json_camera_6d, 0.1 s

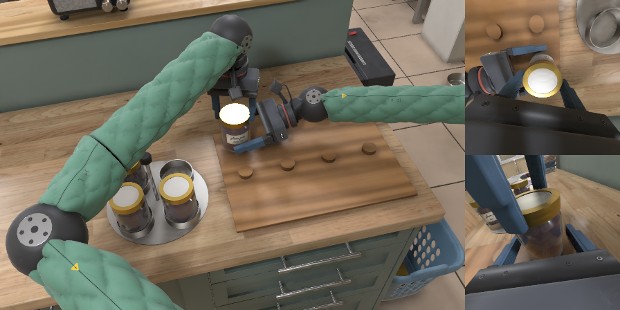R 6 -50 1062, -93 35 10, -21 -73 65, 90. L 5 -96 1011, 4 66 75, -99 -8 13, 71. Camera 811, -5 -66 -75
{"right": {"position": [0.006, -0.050, 1.062], "rotation": [-0.299, -0.589, -0.751, -0.205, -0.729, 0.653], "gripper": 0.090}, "left": {"position": [0.005, -0.096, 1.011], "rotation": [-0.150, 0.743, -0.653, -0.988, -0.083, 0.132], "gripper": 0.071}}

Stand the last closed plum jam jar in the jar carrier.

{"right": {"position": [0.006, -0.050, 1.062], "rotation": [-0.298, -0.590, -0.751, -0.205, -0.728, 0.654], "gripper": 0.090}, "left": {"position": [-0.002, -0.121, 0.977], "rotation": [-0.120, 0.749, -0.651, -0.992, -0.063, 0.111], "gripper": 0.060}}
